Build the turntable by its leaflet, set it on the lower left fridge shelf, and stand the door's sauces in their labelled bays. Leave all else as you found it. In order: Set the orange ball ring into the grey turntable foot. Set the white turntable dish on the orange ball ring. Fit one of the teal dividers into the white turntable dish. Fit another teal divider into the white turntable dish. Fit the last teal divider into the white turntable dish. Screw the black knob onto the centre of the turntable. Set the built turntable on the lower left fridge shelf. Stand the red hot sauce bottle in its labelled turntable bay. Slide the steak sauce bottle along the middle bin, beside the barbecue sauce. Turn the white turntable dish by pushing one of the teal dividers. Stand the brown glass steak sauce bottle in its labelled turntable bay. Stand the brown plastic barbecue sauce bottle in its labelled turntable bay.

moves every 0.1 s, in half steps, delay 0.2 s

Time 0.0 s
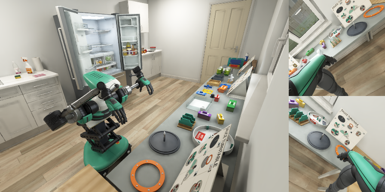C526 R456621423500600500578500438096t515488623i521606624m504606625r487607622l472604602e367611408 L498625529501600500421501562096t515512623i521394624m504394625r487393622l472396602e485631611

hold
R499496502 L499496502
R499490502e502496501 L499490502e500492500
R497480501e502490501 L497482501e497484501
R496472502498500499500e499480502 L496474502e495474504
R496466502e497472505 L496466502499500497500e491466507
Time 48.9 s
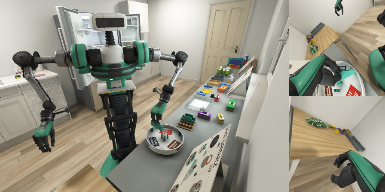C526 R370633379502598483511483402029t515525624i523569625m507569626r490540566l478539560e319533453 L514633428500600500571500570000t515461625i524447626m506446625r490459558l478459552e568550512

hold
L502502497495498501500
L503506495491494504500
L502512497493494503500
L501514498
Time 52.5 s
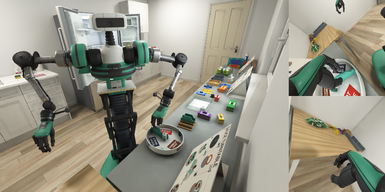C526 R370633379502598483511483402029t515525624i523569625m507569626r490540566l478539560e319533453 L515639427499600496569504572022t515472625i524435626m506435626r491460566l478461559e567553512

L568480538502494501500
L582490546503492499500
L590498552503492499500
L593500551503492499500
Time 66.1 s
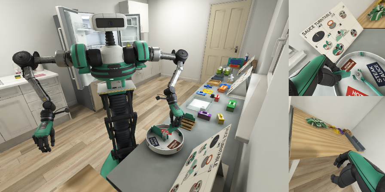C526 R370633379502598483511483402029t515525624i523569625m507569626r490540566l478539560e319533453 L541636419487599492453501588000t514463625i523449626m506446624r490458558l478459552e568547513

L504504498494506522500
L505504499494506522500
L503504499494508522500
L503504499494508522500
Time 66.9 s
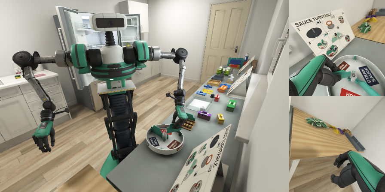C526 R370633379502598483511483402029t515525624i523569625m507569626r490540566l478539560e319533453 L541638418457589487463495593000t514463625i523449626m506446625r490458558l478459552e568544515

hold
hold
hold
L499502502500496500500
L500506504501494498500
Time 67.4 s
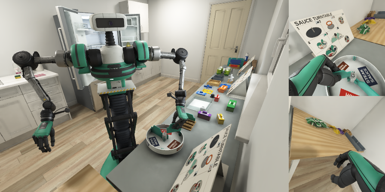C526 R370633379502598483511483402029t515525624i523569625m507569626r490540566l478539560e319533453 L541638418454588487464495593000t514463625i523449626m506446625r490458558l478459552e568544515

L501510503
L500512500t502490496i501500499
L500516500
L500518500
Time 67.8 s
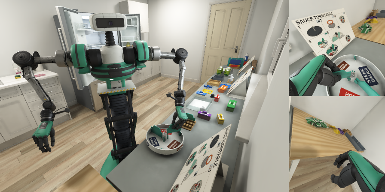C526 R370633379502598483511483402029t515525624i523569625m507569626r490540566l478539560e319533453 L541639419455588486461495592000t514463625i523449626m506446625r490458558l478459552e568545515

L500526500
L500534500
L500534500
L500524500
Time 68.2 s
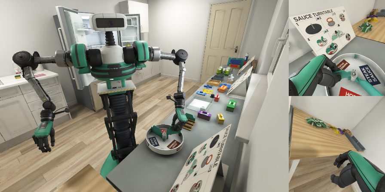C526 R370633379502598483511483402029t515525624i523569625m507569626r490540566l478539560e319533453 L541644419455588486461495592000t514463624i524449626m506446625r490458558l478459552e568547514

L503514499
L500506500
L500502500
hold
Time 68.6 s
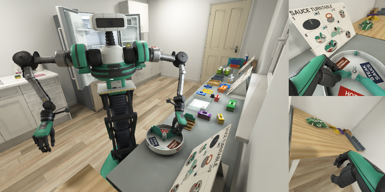C526 R370633378502598483511483402029t515525624i523569625m507569626r490540566l478539560e319533453 L541649419455588486461495592000t514463624i524449626m506446625r490458558l478459552e568551512

hold
L500500500t503490497
Lt502492498i500498501m500503499
Lt500497499i500500501m500501499
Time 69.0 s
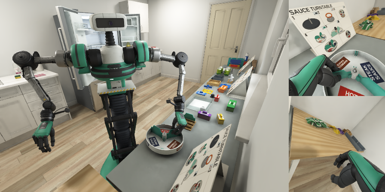C526 R370633379502598483511483402029t515525624i523569625m507569626r490540566l478539560e319533453 L541650419455588486461495592000t514463624i524449626m506446625r490458558l478459552e568551512

Lt500501500m500499500
Lt500502500i499500500m500499500
Lt500502500i500498500m500498500
Lt500502500i500498500m500497500
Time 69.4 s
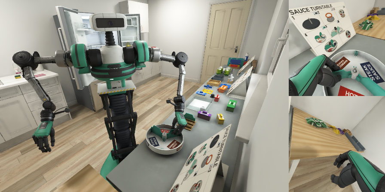C526 R370633379502598483511483402029t515525624i523569625m507569626r490540566l478539560e319533453 L541650419455588486461495592002t514464624i524448626m506445625r490458558l478459552e568551512

Lt500505500i500492501m500494500r500501501l500500501
Lt500508500i499490500m500491501r500500503l500500503
Lt501505500i500489500r500500504l500500503
Li500494499m500496500r500500504l501502505
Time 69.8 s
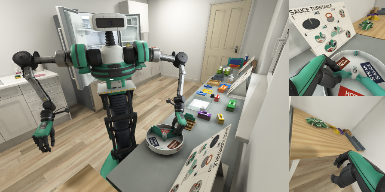C526 R370633379502598483511483402029t515525624i523569625m507569626r490540566l478539560e319533453 L541650419455588486461495592009t514467625i524444626m506442625r490458558l478459552e568551512

Ll501502503
Lr500500502l501501503
L500496500r500500502
L500480500
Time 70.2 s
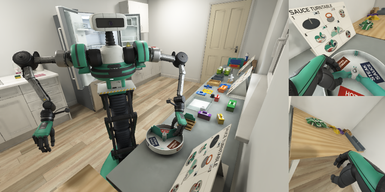C526 R370633379502598483511483402029t515525624i523569625m507569626r490540566l478539560e319533453 L541650419455588486461495592022t515472625i524435626m506435625r490458563l478461558e568551512

L499462502r500501501l500500501
L499454502r500501501
L501454503
L508454507499506497500r500501501
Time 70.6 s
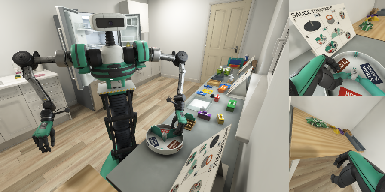C526 R370633378502598483511483402029t515525624i523569625m507569626r490540566l478539560e319533453 L541646419455588486461495592022t515472625i523435626m506435625r490459565l479461559e568548513

L514456515500512496500
L523462528500516493500
L530468536497522489500
Re498500499 L534476541496526488500e492472537
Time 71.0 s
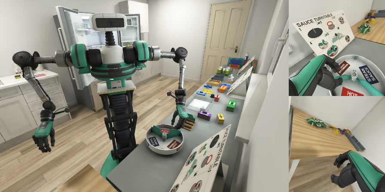C526 R370633379502598483511483402029t515525624i523569625m507569626r490540566l478539560e319533453 L543636420457589488465496594022t515472625i523435626m506435625r490460566l478461560e568542517

L535486547497526486500e492478537
L535492547498526487500e491486534
L537498552498530487500
L541504557498534485500
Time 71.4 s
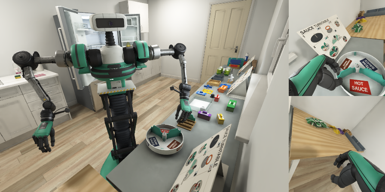C526 R370633379502598483511483402029t515525624i523569625m507569626r490540566l478539560e319533453 L550631429464593492481501598022t515472625i523435626m506435625r490460566l478461560e566536525

L543506561496536484500
L544508563496536484500
L544510563497536482500
L545510564497536482500
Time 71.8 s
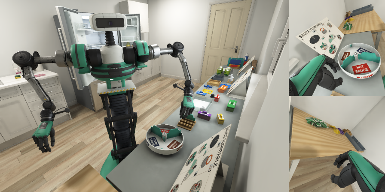C526 R370633379502598483511483402029t515525624i523569625m507569626r490540566l478539560e319532453 L560632441473596498504503600022t515472625i523435626m506435625r490460566l478461560e564534532

L547512563497534482500
L547512563497534482500
L543514561497534482500
L540516559499532483500
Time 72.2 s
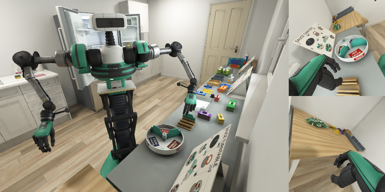C526 R370633379502598483511483402029t515525624i523569625m507569626r490540566l478539560e319532453 L570634455486599501530504595022t515472625i523435626m506435625r490460566l478461560e561534537

L532516547498526487500
L523512532499518490500
L513508517499510495500
L507504509
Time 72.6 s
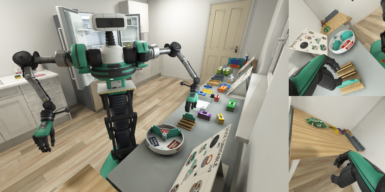C526 R370633379502598483511483402029t515525624i523569625m507569626r490540566l478539560e319532453 L579638467498600500551501586022t515472625i523435626m506435625r490460566l478461560e560535539

hold
hold
L503510499503504499500
L505522499503508499500
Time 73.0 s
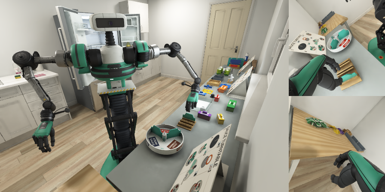C526 R370633379502598483511483402029t515525624i523569625m507569626r490540566l478539560e319532453 L581639469500600499555501584022t515472625i523435626m506435625r490460566l478461560e560535539

L507538497500510500500
L505546496500508500500
L504540498
L500528500500502500500
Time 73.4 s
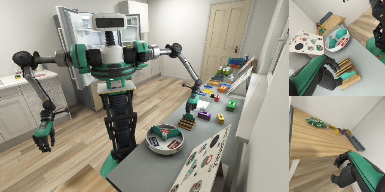C526 R370633379502598483511483402029t515525624i523569625m507569626r490540566l478539560e319532453 L582643469500600500559500581022t515472625i523435626m506435625r490460566l478461560e562537535

L499514502
hold
hold
hold
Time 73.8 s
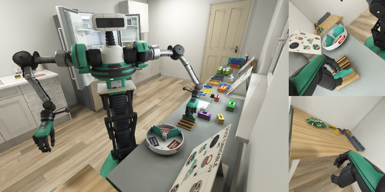C526 R370633378502598483511483402029t515525624i523569625m507569626r490540566l478539560e319532453 L582650469500600501561500579022t515472625i523435626m506435625r490460566l478461560e564539530

Lt500497500i500504500m500502500
Lt500495500i500506500m500505500
Lt500495500i500506500
Lt500495500i500506500m500505500
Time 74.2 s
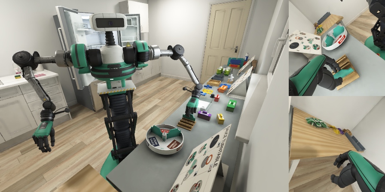C526 R370633379502598483511483402029t515525624i523569625m507569626r490540566l478539560e319532453 L582650469500600501561499579019t515470625i524437626m506436625r490460566l478461560e564539530

Lt500495500i500506500m500505500
Lt500495500i500506500m500505500
Lt500495500i500506499m500505500
Lt500495500m500505500
